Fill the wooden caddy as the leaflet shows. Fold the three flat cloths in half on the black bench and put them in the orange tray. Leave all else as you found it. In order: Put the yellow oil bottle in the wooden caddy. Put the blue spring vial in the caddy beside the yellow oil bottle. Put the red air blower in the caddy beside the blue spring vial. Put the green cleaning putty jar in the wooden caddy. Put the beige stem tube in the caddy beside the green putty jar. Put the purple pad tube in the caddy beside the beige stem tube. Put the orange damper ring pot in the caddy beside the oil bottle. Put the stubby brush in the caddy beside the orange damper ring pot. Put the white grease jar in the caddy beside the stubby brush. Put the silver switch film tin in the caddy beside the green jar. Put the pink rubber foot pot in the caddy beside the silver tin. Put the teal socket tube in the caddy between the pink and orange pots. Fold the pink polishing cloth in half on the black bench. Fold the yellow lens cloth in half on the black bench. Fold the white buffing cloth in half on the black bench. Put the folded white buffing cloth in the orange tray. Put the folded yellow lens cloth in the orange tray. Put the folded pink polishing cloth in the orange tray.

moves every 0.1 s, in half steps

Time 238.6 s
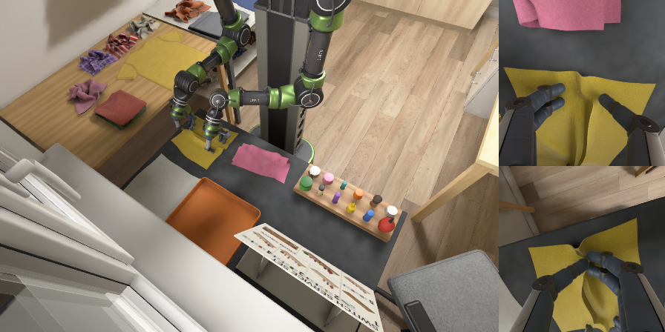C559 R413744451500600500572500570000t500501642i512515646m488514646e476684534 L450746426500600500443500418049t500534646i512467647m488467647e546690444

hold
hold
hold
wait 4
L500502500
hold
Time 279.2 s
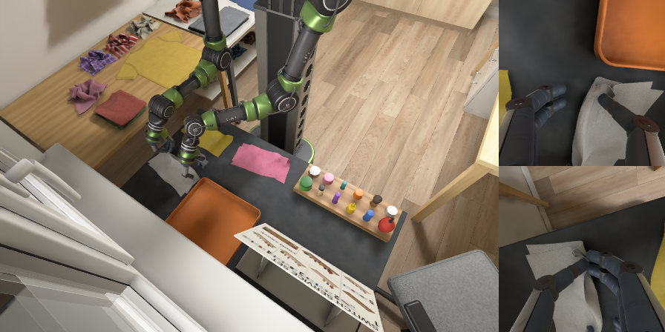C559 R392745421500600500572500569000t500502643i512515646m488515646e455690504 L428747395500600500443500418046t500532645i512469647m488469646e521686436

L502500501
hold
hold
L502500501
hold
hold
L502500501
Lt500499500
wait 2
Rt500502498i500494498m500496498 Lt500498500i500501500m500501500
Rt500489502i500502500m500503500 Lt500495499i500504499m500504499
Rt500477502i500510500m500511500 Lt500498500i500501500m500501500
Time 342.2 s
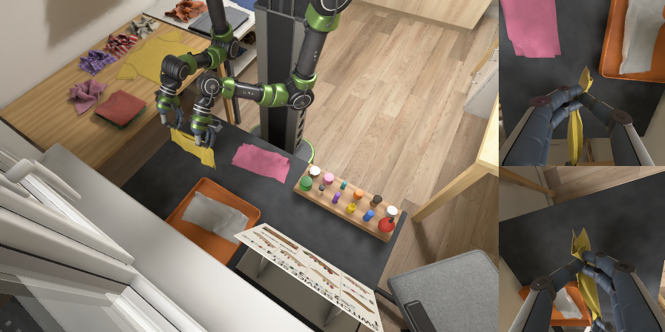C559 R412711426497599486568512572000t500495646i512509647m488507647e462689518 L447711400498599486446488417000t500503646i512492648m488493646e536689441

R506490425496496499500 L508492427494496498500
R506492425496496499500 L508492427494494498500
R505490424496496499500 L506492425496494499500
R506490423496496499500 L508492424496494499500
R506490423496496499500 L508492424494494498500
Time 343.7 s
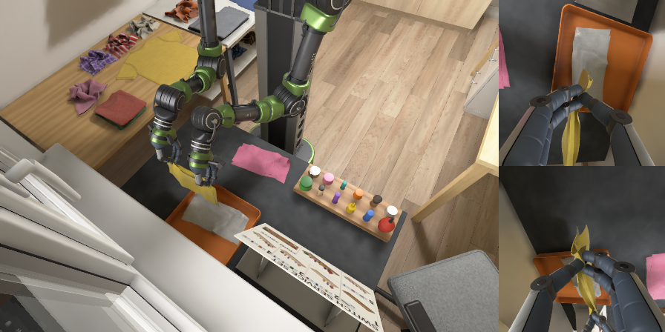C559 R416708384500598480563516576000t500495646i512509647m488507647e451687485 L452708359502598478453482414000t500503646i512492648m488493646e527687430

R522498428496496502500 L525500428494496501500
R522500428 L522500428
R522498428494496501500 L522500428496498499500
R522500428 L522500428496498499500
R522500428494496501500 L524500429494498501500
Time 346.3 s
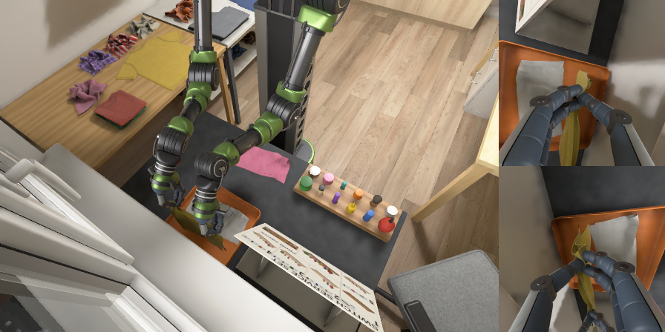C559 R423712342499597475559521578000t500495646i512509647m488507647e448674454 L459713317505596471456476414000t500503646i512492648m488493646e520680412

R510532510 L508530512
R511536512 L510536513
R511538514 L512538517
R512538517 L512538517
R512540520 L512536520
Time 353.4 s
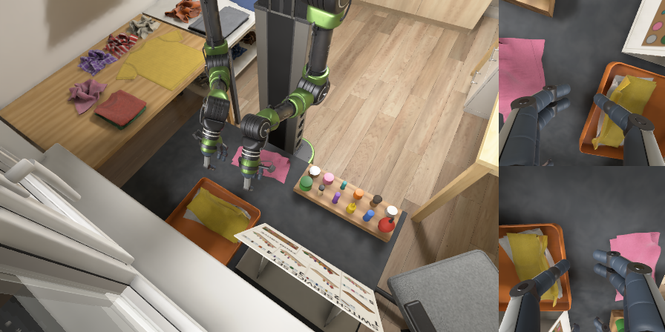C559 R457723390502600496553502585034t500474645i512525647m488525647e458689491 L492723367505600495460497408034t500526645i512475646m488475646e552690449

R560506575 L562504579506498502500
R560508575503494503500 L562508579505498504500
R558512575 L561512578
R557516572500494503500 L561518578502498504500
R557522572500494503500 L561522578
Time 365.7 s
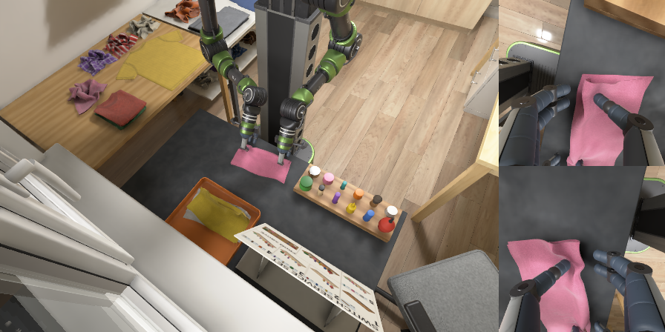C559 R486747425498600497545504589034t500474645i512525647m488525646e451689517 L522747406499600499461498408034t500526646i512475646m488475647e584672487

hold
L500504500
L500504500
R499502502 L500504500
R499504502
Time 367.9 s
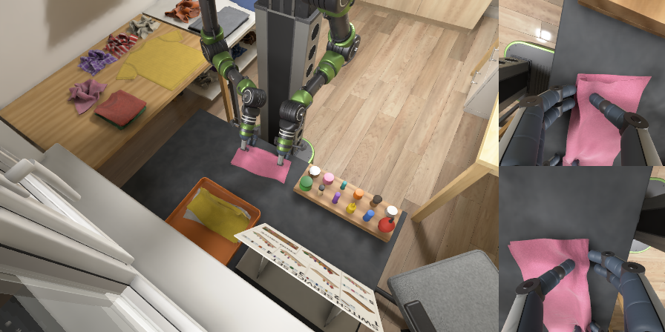C559 R485748424499600497545503589022t500481645i512517646m488525647e451689516 L521748404499600498461498408018t500519645i512484646m488484647e582673486

R493502489t500504501i500495500m500499500 L495504491t500496500i500505500m500505500
R495502491i500495500m500500501 L495504491t500496500i500505500m500505500
R495502491500500500500t500504500i500495500 L496504489t500497501i500505500m500505500
R495504491t500505500i500495500m500499500 L496502489t500497501i500505500m500505500
R493504489t500505500i500494500 L496504489t500496501i500505500m500506500
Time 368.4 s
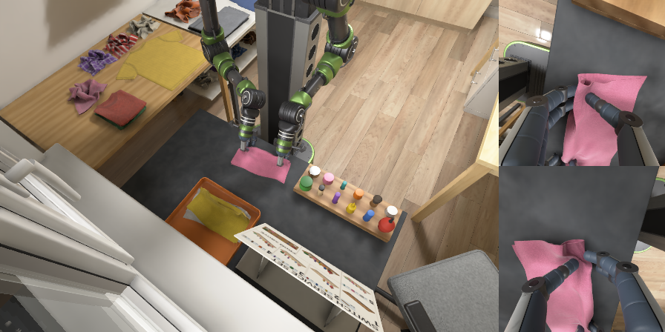C559 R484748422499600497545503589015t500488646i512511647m488529647e452689515 L521748402499600499461498408007t500513645i512489647m488487647e580674485

Rt500505500i500494500 L496504489t500496500i500506500m500507499
R496502492t500505500i500494500m500498500 L496504492t500495500i500507499m500502499
Rt500506500i500493499m500498499 Lt500495500i500502499
Rt500506500i500492499 L498504496t500494500
Rt500506499i500491498 Lt500498500i500503499
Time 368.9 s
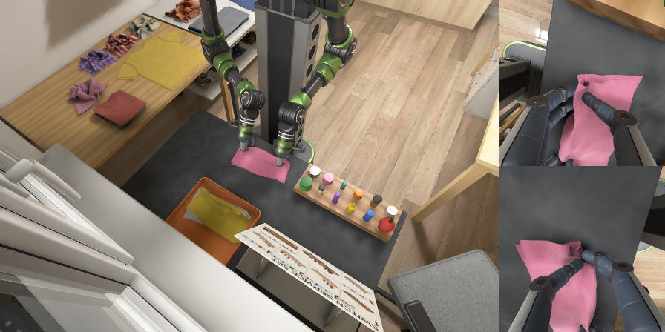C559 R484747422498600497545503589007t500494646i512509649m488527646e452690515 L520747401499600498461498408003t500508646i512488648m488488647e579675485

Rt500504498i500493497m500497500 Lt500495497i500509497m500506498
R498506499t500509496i500488495m500492499 L500504500t500490494i500514495m500511496
Rt500513493i500484493m500488498 Lt500486493i500516494m500514495
Rt500513492i500483492m500490497
Rt500511494i500482492m500493498
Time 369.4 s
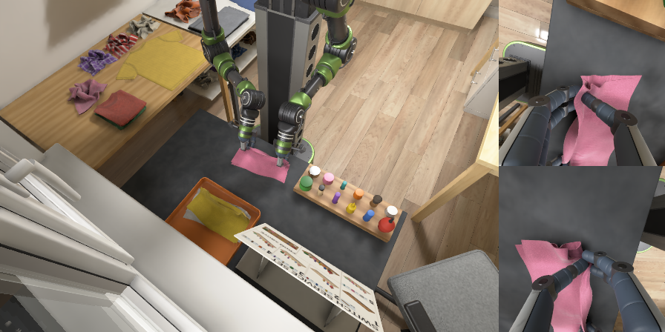C559 R484747422498600497545503589000t500500643i512509648m488518645e452690515 L520747401499600498461498408000t500508645i512491647m488491647e579675485

Lm500511495
hold
hold
hold
R498502499 L498502499
R498500499 L498500499
hold
L500500500
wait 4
Rt500506496i500486493m500497499
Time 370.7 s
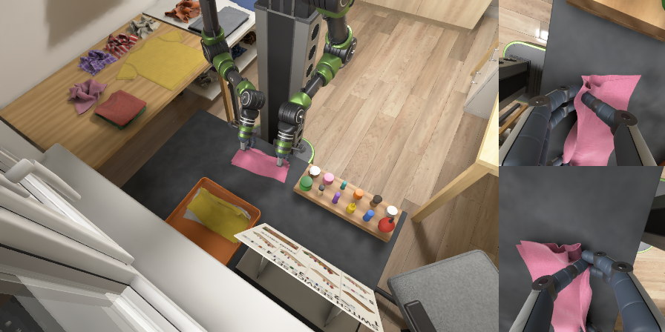C559 R484747421498600497545503589000t500500643i512508648m488518645e452690515 L520747401499600499461498408000t500508645i512491647m488491647e579675485

Rt500492501i500499497m500502501
Rt500482502i500511499m500508502
Rt500478502i500517499m500510502
Rt500477502i500519500
Ri500513500
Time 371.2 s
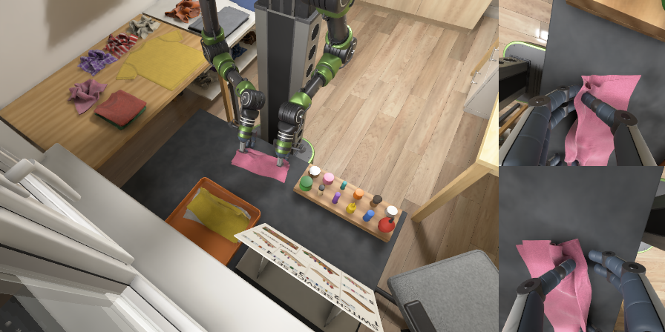C559 R484747421498600497545503589027t500479645i512521647m488526647e452690515 L520747401499600499461498408000t500508645i512491647m488491646e579674485

Rt500489500
Rt500493500
Rt500495500
hold
R500498500
R500494500t500499500
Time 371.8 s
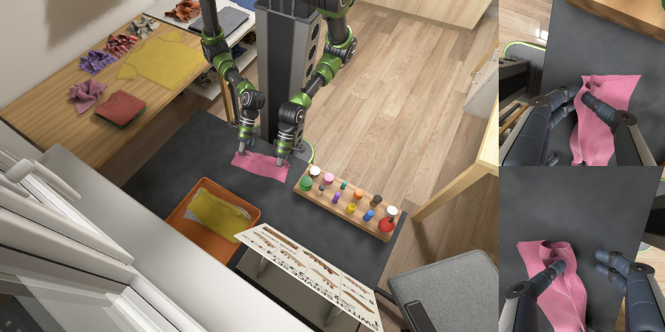C559 R484747421498600497545503589043t500468645i512528647m488528647e452690515 L520747401499600499461498408000t500508645i512491647m488491646e579674485

R502490501499500502500t500501500
R502486501t500503500
R503482503
R503480503499500502500
R503482503499500502500
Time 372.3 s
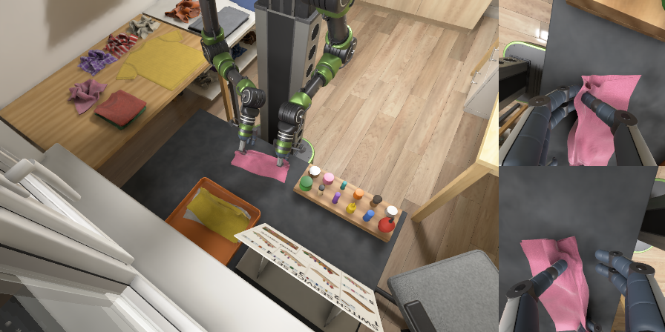C559 R484745421498600496545504589041t500470645i512528647m488528647e452690515 L520747401499600499461498408000t500508645i512491647m488491646e579674485

R503486503t500501500
R502490501499500502500
hold
hold
hold
hold
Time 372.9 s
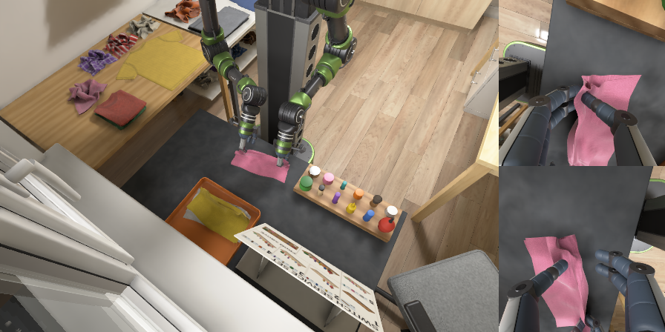C559 R484743422497600496545505589040t500471645i512528647m488528647e452690515 L520747401499600499461498408000t500508645i512491647m488491646e579674485

hold
R497498497500498500500
R495498493499496502500
R493498489499492502500
R493500487497492500500
R493506487497492500500
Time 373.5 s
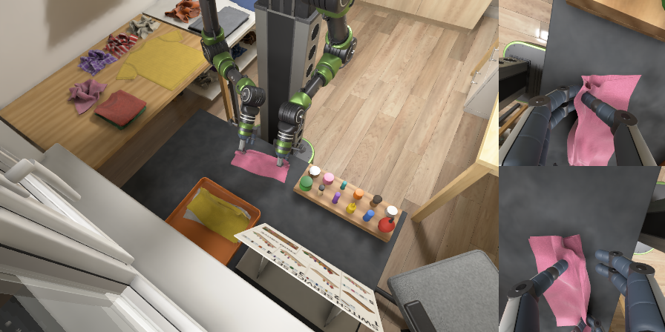C559 R483743420496600495542506591040t500471645i512528647m488528647e452690515 L520747401499600499461498408000t500508645i512491647m488491646e579674485

R494512488
R496518492
R497520495
R497518497
R497514497
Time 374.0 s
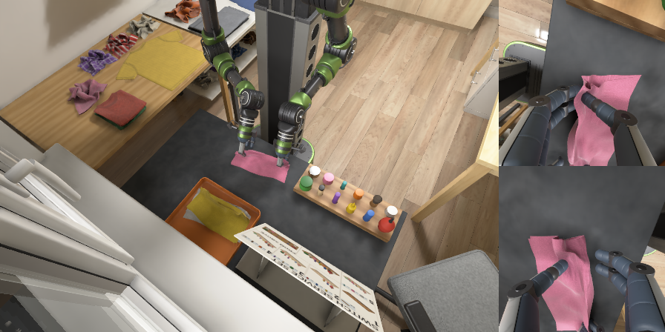C559 R483746418496600494540507591040t500471645i512528647m488528647e453690515 L520747401499600499461498408000t500508645i512491647m488491646e579674485

hold
hold
hold
hold
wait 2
R499502502
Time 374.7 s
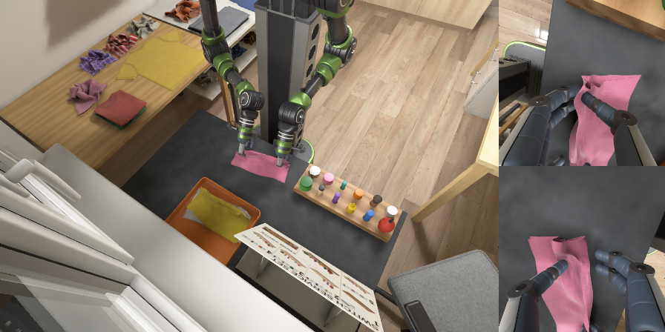C559 R482746418496600494540507591040t500471645i512528647m488528647e453690515 L520747401499600499461498408000t500508645i512491647m488491646e579674485

R499504502
hold
hold
hold
hold
hold
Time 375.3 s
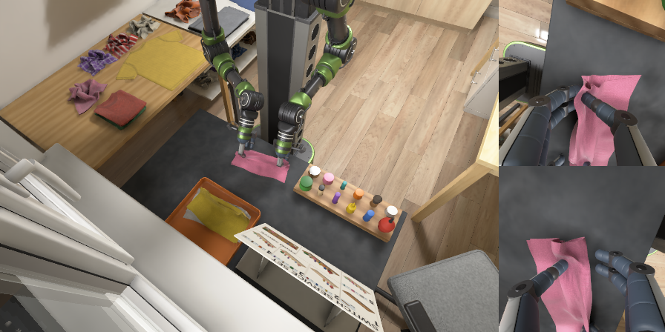C559 R482747418496600494540507591040t500471645i512528647m488528647e453690515 L520747401499600499461498408000t500508645i512491647m488491646e579674485

R500502500
hold
hold
R500502500t500500501
R500502500
R500504500
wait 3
R498504499t500507499i500495500m500495500
R498504496
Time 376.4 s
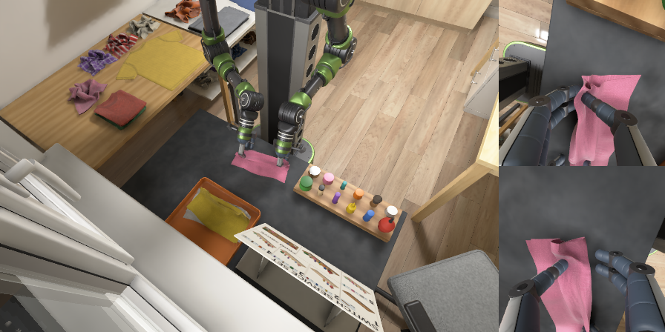C559 R482747418496600494540507591039t500472646i512528647m488528647e453690515 L520747401499600499461498408000t500508645i512491647m488491646e579674485

R498504493t500507499
R496502492t500506500i500494500m500495500
R495502491t500505500m500495500
R493502489t500505500i500494500m500495500
R495502491t500506500i500494500m500495500
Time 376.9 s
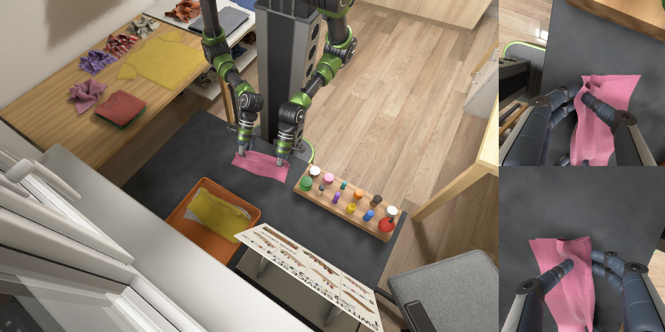C559 R482747417496600494540507591024t500480646i512520647m488522647e453690514 L520747401499600499461498408000t500508645i512491647m488491646e579675485

R495502491t500505500i500494500m500495500
R495502491t500505500i500494500m500495500
R493502489t500505500i500494500m500495500
R493502489t500505500i500494500m500495500
R493502489t500505500i500494500m500494500
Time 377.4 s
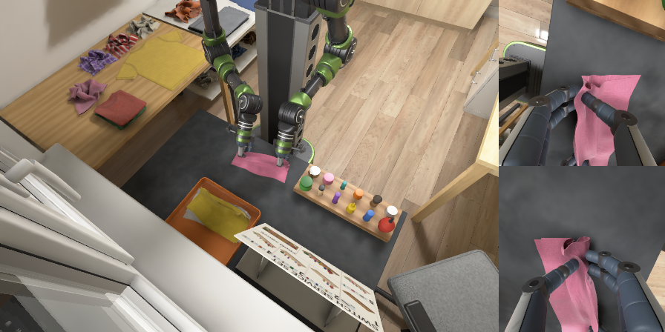C559 R481747415496600494540507591009t500488645i512513647m488515647e454690513 L520747401499600499461498408000t500508645i512491647m488491646e579674485

R495502491t500505500i500493499m500494500
R495502491t500504500i500493499m500494499
R496502492t500504500i500493499m500493499
R497504495t500504500i500493499m500493499
Rt500503500i500497499m500493499
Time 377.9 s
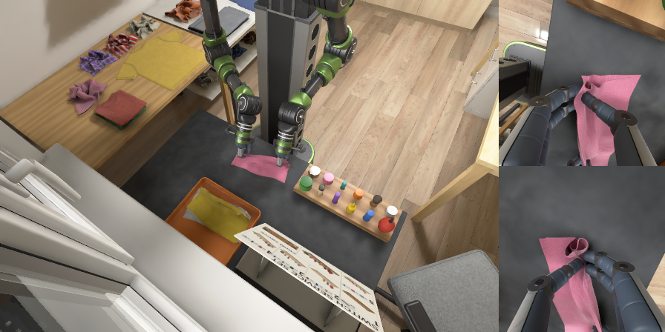C559 R480747413496600494540507591000t500493646i512510648m488511648e455690511 L520747401499600499461498408000t500508645i512492647m488491647e579674485

R497504497t500501499i500495498m500496498
Rt500507497i500490496m500491497
Rt500513494i500485494m500487494
Rt500516492i500483493m500485493
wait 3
R497496500m500486494 L498494499t500487494i500513495
R496490499t500514493i500484493 L497486497
R496484499502502501500 L497480497i500512495
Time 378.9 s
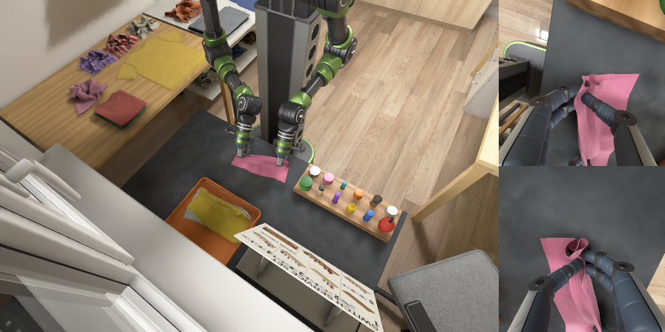C559 R480747413496600494540507591000t500494645i512509648m488510647e455690511 L520746401499600499461498408000t500508645i512492647m488491646e579675485

R496480499 L495476496m500510496
R496478499 L495476496
R497476500 L495478493499500502500
R494476501m500487495 L493478492497500500500
R494476501500502500500i500485494 L492478491t500488494
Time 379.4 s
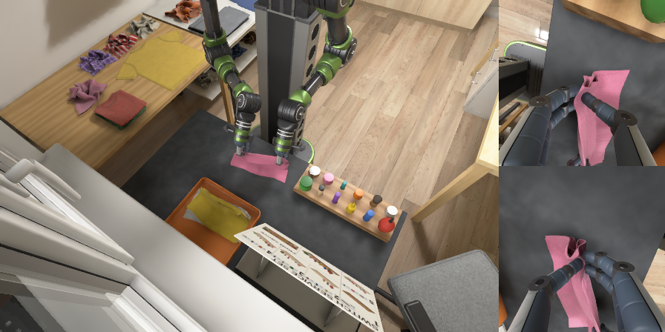C559 R479743413496600495541506591000t500494645i512509648m488510647e455690511 L519742400499600498461498408000t500508645i512492647m488491646e579675485

R494478501 L492478491497500500500
R494478501 L492478491
R496478502500502500500 L492478491497500500500
R496478502 L492478491
R496478499500504500500 L492478491497500500500
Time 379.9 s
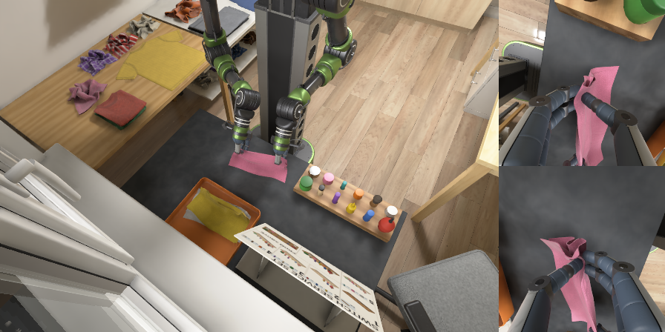C559 R478738413496600495542506590000t500494645i512510648m488509647e455690511 L518738398499600496461496408000t500508645i512492647m488491646e579675483

R496478499 L492478491
R496478499 L492478491497500500500
R496478499499502502500 L492478491
R494478498 L490478490497500500500
R491478495497502500500 L489478488
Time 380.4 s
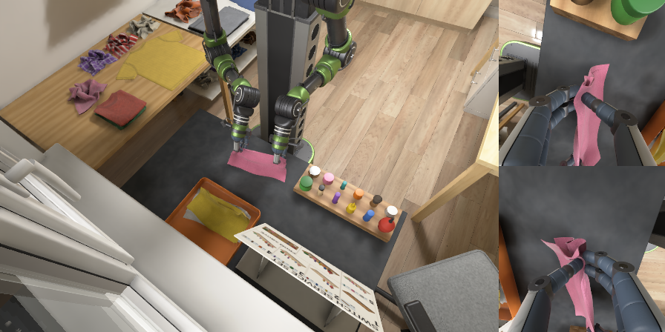C559 R478734412496600494544507590000t500494645i512510648m488509647e455690510 L516734396498600495461495408000t500508645i512492647m488491646e579676482

R489472491498504499500 L485472483497500500500
R484466487498504499500 L480466476
R483460483497506497500 L477462474496500499500
R481460482 L477460471
R481460482497506497500 L476458470496500499500
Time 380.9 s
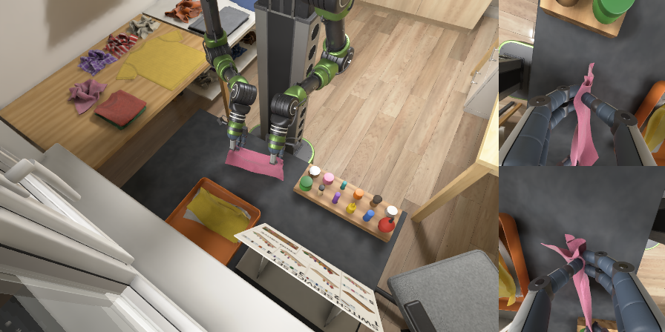C559 R475728409497600493546508588000t500494645i512510648m488509647e456690509 L512728391499600493461493408000t500508645i512492647m488491646e576679478

R481458482497506500500 L476458470496500499500
R483458483497506500500 L476456470
R483458483497506500500 L477458471496500499500
R481458482496506499500 L477458471
R481458482 L474458471496500499500
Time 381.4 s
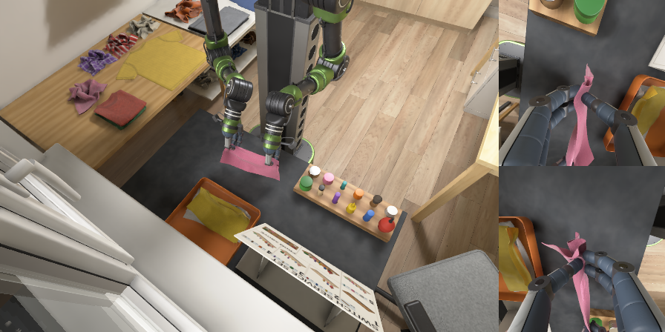C559 R471720406497600491550509586000t500494645i512510648m488509647e457690506 L508720386499600491461491408000t500508645i512492647m488491646e571683471

R481458482497506497500 L476458473496500499500
R483458483 L474458471
R483460483497504497500 L477460474496500499500
R484464487497504500500 L480464476
R489470488497504500500 L484470482
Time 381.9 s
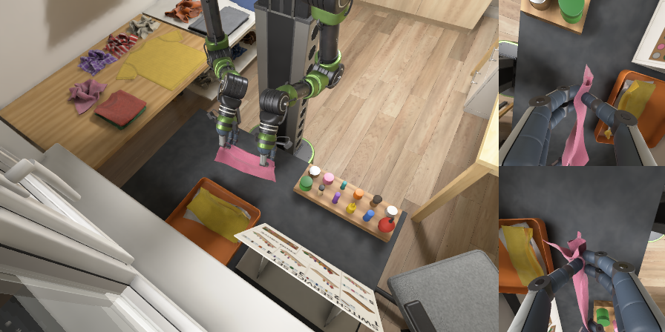C559 R468713402498599489552510585000t500494645i512510648m488509647e458690502 L503713380500599488461489409000t500508645i512492647m488491646e566686464

R491478492 L489478486
R495486496 L492486491
L495492496
hold
hold
hold
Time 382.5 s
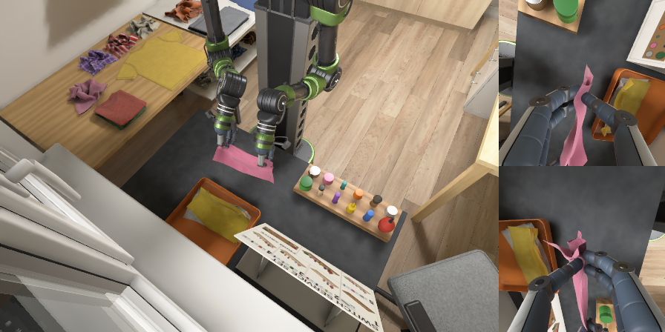C559 R467711401497599489553511584000t500494645i512510648m488509647e458690500 L502711378500599488461489409000t500508645i512492647m488491646e563687461

hold
hold
R500498503 L502498504
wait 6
R494498495498500499500 L493496492497500500500
R487496484497502497500 L485496483496500499500
R476494470 L475494467494500498500
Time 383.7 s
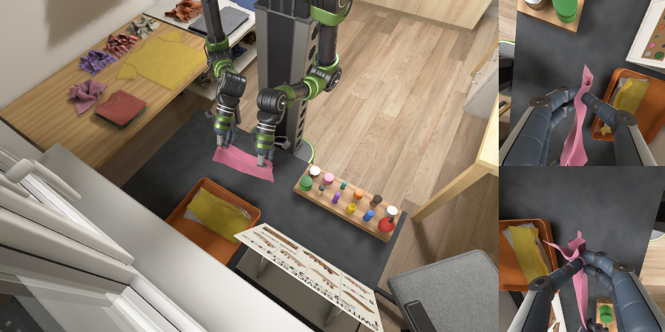C559 R467711401498599489553511584000t500494645i512510648m488509647e458690499 L501710378500599487461488409000t500508645i512492647m488491646e563687461

R467494458494502498500 L466494457495500496500
R459492449494502498500 L460492447494502495500
R457492445494502498500 L457492445493502497500
R457492445494502498500 L457492445493502497500
R457490445494502498500 L457490445493502497500
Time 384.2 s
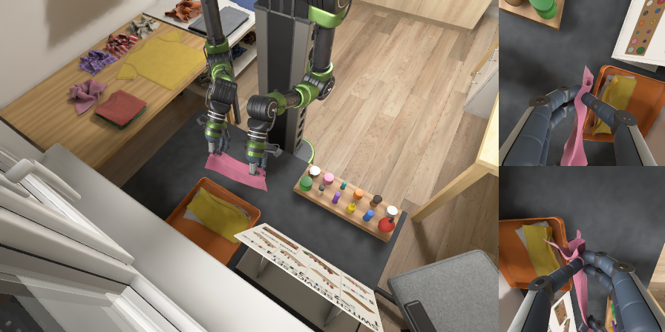C559 R460710392499599486554512583000t500494645i512510648m488509647e459689493 L495709369502599484460486410000t500508645i512492647m488491646e555689452

R459490446494502498500 L457490445491502495500
R456490446494504498500 L456490443491502495500
R457492445494504498500 L456492443491502495500
R456492446494502498500 L456492443493500497500
R456492443493502499500 L457492442493500497500
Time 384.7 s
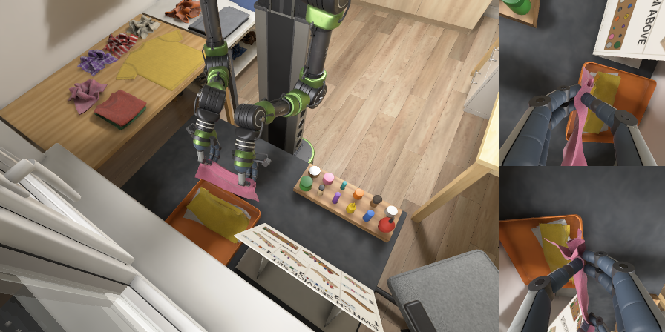C559 R452708380501598482556514582000t500494645i512510648m488509647e458687485 L486708357505598479458483411000t500507645i512492647m488492646e546690442

R457494445493502499500 L457492442493500497500
R457496445 L457494442494502498500
R457496445494502501500 L459496443494502501500
R459498443494502501500 L459498443494502501500
R459498443494502501500 L460498442494502501500
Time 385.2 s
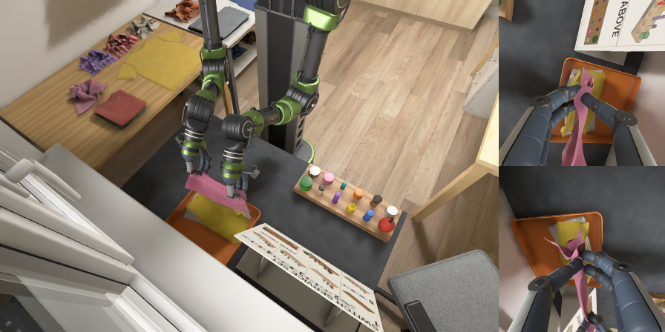C559 R444708369501598479557516580000t500494645i512510648m488509647e456685476 L478707346506597475457480412000t500507645i512492647m488492646e538689433

R459500443 L458498440494502501500
R459500443496502502500 L458498440
R459500443496502502500 L459498443496502502500
R459500443494502501500 L459500443496502502500
R459502443494502501500 L459502443496502502500
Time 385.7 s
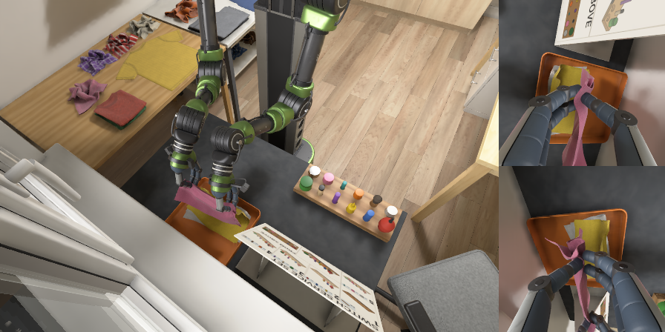C559 R436708359500597477558518579000t500494645i512509648m488509647e453681467 L471707335506596473456478413000t500507645i512492647m488492646e530686425

R459504446 L459504443496502502500
R459510446 L460508442
R460512444 L460510442
R462514449 L463512447
R467512455 L467512452
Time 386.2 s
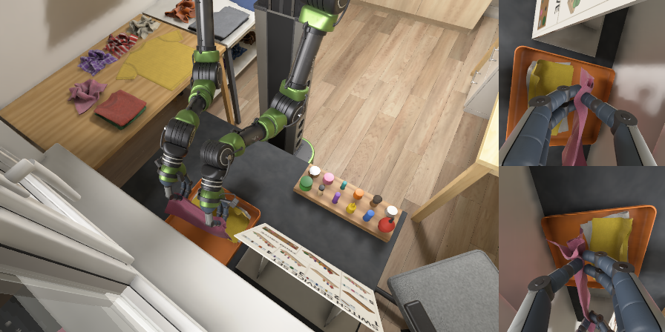C559 R428710347500597476558520579000t500494645i512509648m488509647e450676459 L462709323505596472456477414000t500507645i512492647m488492646e523682417

R474510466 L473510463
R480506474 L480508474
R487504484 L487502484
hold
hold
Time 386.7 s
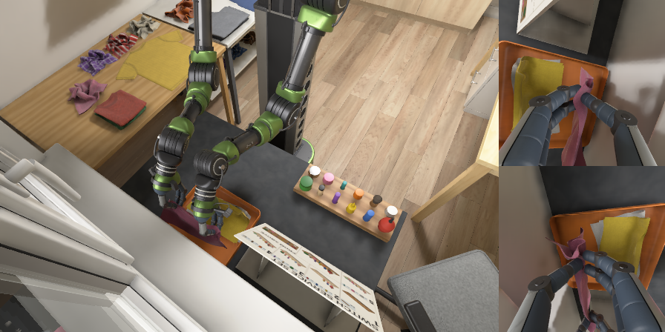C559 R424712341500597475558520579000t500494645i512509648m488509647e448673454 L458711317505596471456476414000t500507645i512492647m488492646e520680412

hold
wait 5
R501504506 L502504504
R502510510499500502500 L503512505
R506520512 L505522509498500499500
R507528516 L507530513
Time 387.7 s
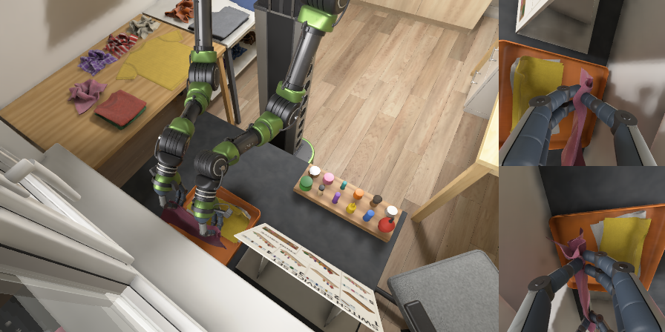C559 R424713342500597475558520579000t500494645i512509648m488509647e449674455 L458712318505596471456476414000t500507645i512492647m488492646e520680413

R509532518 L507534516
R509534518 L509536518
R510536519 L512536517
R512536520 L513534519
R514534521 L515534520
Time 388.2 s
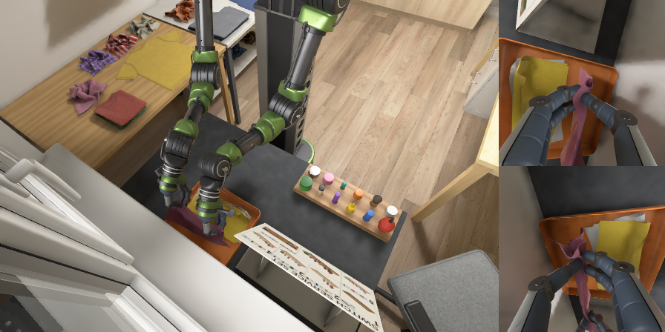C559 R426720345499597475558521579000t500494645i512509648m488509647e450676458 L460719320505595471455476414000t500507645i512492647m488492646e522682416

R514532524 L515534523
R514532524 L515532523
R515530525 L517532524
R515530525 L518532525
R517530527 L518530525
